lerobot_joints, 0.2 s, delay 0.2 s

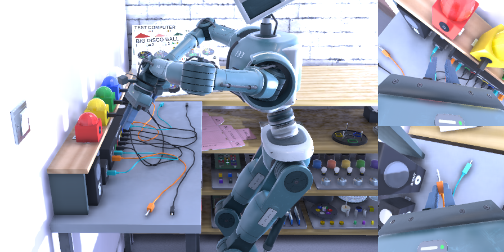R joints 101 60 -121 113 -125 79 -57, 473 -374 58, 33 -43 -84, -87 -48 -9, 14. L joints 113 46 -110 116 72 -81 94, 500 214 185, 47 20 -86, 39 -92 0, 21. Torso joints 400. Base. Camera 271 1647 780, 1 -92 -39, -100 -1 -1
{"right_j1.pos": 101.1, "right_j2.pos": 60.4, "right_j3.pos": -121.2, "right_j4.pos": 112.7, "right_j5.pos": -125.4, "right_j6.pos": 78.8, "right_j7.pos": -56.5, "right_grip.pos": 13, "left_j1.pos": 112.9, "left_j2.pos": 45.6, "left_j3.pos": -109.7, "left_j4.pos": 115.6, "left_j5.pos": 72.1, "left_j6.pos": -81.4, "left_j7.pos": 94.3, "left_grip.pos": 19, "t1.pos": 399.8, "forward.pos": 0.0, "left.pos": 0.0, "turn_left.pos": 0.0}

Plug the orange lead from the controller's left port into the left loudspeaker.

{"right_j1.pos": 103.6, "right_j2.pos": 69.2, "right_j3.pos": -123.3, "right_j4.pos": 120.5, "right_j5.pos": -130.3, "right_j6.pos": 72.7, "right_j7.pos": -73.1, "right_grip.pos": 0, "left_j1.pos": 110.9, "left_j2.pos": 52.6, "left_j3.pos": -112.3, "left_j4.pos": 118.8, "left_j5.pos": 69.1, "left_j6.pos": -87.3, "left_j7.pos": 107.4, "left_grip.pos": 19, "t1.pos": 399.5, "forward.pos": 0.2, "left.pos": -0.1, "turn_left.pos": 0.0}
